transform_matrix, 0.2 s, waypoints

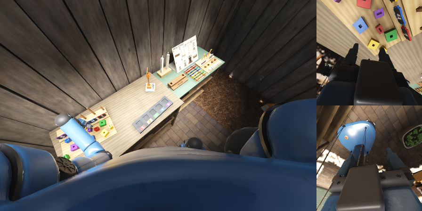R 150 -204 960, 1 0 -100, 0 -100 0, 94. L 377 481 973, 1 -1 -100, 91 -41 1, 63. Base. Camera 95 -9 1752, 47 -7 -88, -14 -99 0
right matrix: 1.000 -0.001 0.006 0.150 -0.001 -1.000 0.001 -0.204 0.006 -0.001 -1.000 0.960; gripper: 0.094
left matrix: 0.411 0.912 0.006 0.377 0.912 -0.411 -0.006 0.481 -0.003 0.008 -1.000 0.973; gripper: 0.063
base: 0.000 0.000 0.000

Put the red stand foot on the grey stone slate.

right matrix: 1.000 -0.001 0.005 0.150 -0.001 -1.000 0.001 -0.204 0.005 -0.001 -1.000 0.960
left matrix: 0.424 0.906 -0.001 0.386 0.906 -0.424 0.002 0.572 0.001 -0.002 -1.000 0.970
